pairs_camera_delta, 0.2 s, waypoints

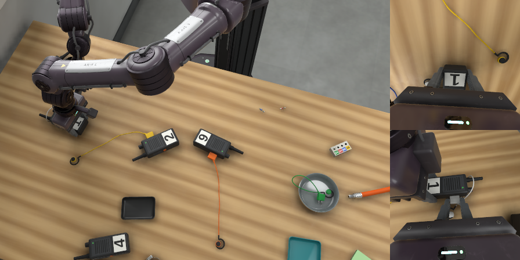R -408 -82 1243, -26 86 43, -92 -36 16, 24. L -375 -16 1222, 0 40 92, -41 84 -36, 55. Base. Camera 1127, 0 -41 -91

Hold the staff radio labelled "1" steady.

R: position x=+3 y=-1 z=+0 rotation rx=-0.2 ry=+0.2 rz=+0.4 grip=-24 | L: position x=-1 y=+4 z=-1 rotation rx=-0.6 ry=-0.2 rz=-0.6 grip=-10 | base forward=+0 left=+0 turn_left=+0.0
